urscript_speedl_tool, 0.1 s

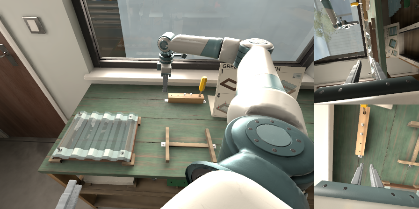R 45 511 660, 0 100 0, -4 0 -100, 24. L -295 576 170, 5 -1 100, 0 100 1, 40. Base. Head -45 44. Camera 643, 0 70 72, 100 0 0

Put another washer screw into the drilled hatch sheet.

speedl(in_tool([0.234, -0.080, 0.017, 0.00, 0.00, 0.00]), a=5) # right
rq_move(207) # right
speedl(in_tool([0.000, 0.000, 0.000, 0.00, 0.00, 0.00]), a=5) # left
rq_move(175) # left
set_base([0.000, 0.000, 0.00])
set_head([0.00, 0.00])
